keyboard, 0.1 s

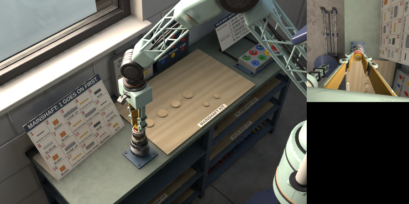R -90 1305 1076, 1 100 0, -61 0 79, 35. Camera 1531, -1 74 68, 100 2 0

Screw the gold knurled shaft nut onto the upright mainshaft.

> e9 x10
